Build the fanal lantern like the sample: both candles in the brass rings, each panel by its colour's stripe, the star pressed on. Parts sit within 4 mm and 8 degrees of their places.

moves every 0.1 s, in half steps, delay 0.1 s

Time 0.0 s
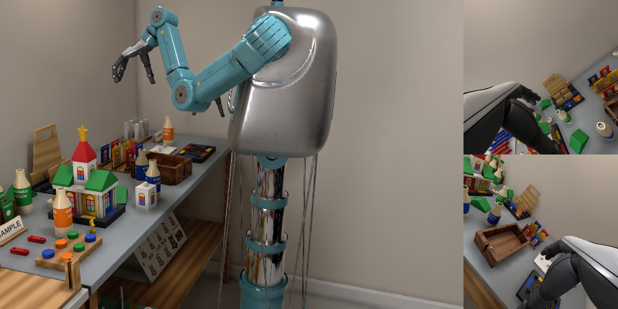C518 R480610706500600500401500514096t515488623i521606624m504606625e575572716 L421567632500600500599500486096t515512623i521394624m504394625e472570584

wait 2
L497500497499502502500
L494498492496504505500e487498483
L490500486494506506500e479496471
L486500480489508507500e472492460
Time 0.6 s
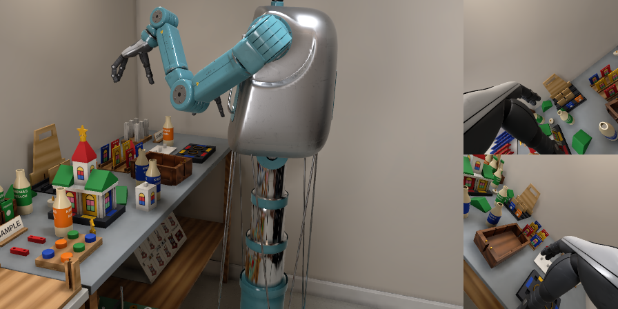C518 R480610706500600500401500514096t515488623i521606624m504606625e575572716 L420567630497600497599503483096t515512623i521394624m504394625e469569581

L482502472487510508500e465490449
L481504464484512509500e461486437
L481510453480514508500e461482426
L480514442477514505500e459474417
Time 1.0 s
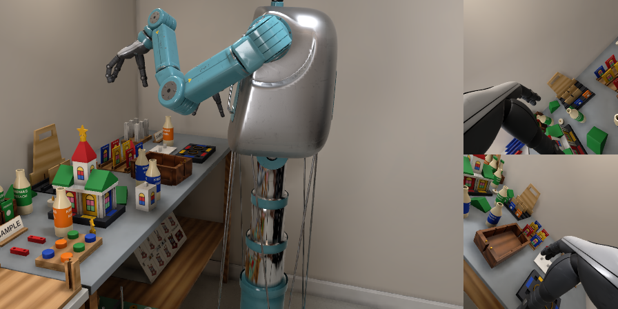C518 R480610706500600500401500514096t515488623i521606624m504606625e575572716 L415568622490598486596506474096t515512623i521394624m504394625e461566568

L481520429474512501500e461466407
L482524415471510498500e464458400
L484528397469506493500e472452394
L489532381469502487500e480446389
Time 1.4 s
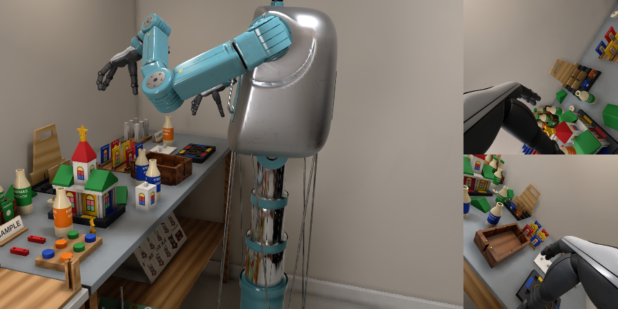C518 R480610706500600500401500514096t515488623i521606624m504606625e575572716 L412572607488594469594501467096t515512623i521394624m504394625e455561553

L496532369470498483500e491442388
L506532358471494479500e503438386
L517528351473488473500e514440390
L529524349477482470500e524440396
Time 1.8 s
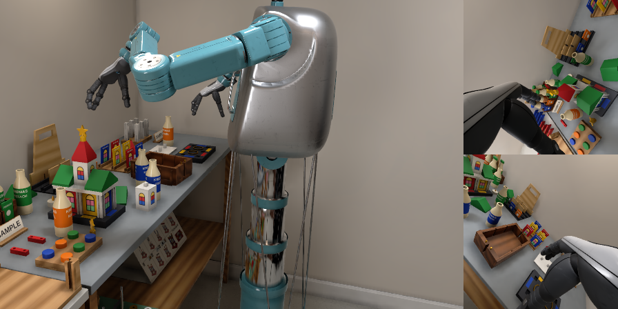C518 R480610706500600500401500514096t515488623i521606624m504606625e575572716 L413579573504584446594479473096t515512623i521394624m504394625e454545523

L540522353481478470500e535446402
L552518361487476470500e543450409
L560514373492476469500e548456419
L563510389496474471500e551462429
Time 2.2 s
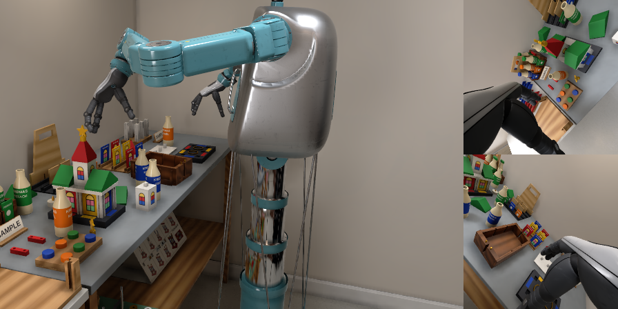C518 R480610706500600500401500514096t515488623i521606624m504606625e575572716 L423582546527576441591459489096t515512623i521394624m504394625e460537508

L563508406497474473500e548470443
L561506426500478477500e544478454
L554506443501480479500e539484463
L545504457502484484500e531484473
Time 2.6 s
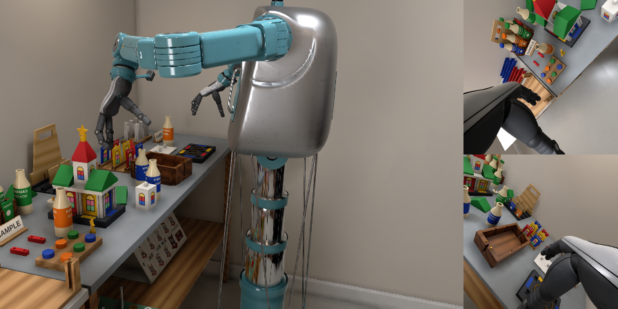C518 R480610706500600500401500514096t515488623i521606624m504606625e575572716 L437584527550568447582443505096t515512623i521394624m504394625e471530494

L532502471502488488500
L518500485
L506500494
hold
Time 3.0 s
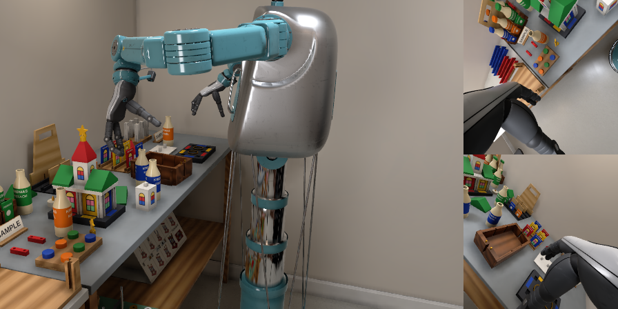C518 R480610706500600500401500514096t515488623i521606624m504606625e575572716 L443584522559565451577437510096t515512623i521394624m504394625e476528490

hold
L498500499500498500500
L496500492499494502500
L491498471497482508500
L482494438494464517500
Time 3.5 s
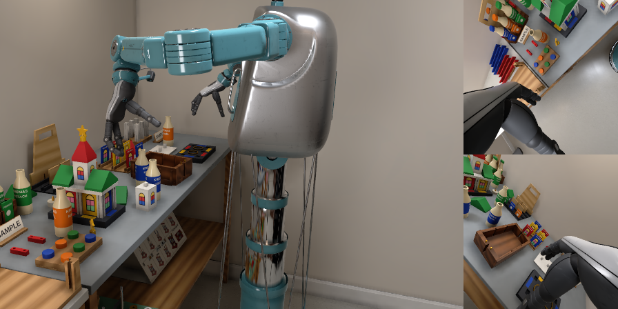C518 R480610706500600500401500514096t515488623i521606624m504606625e575572716 L443584520560565453577438513096t515512623i521394624m504394625e478528489

L479492399492444527500e548482468
L482490362490426535500e565480462
L496486328486412540500e581488459
L518486301482400545500e595496460
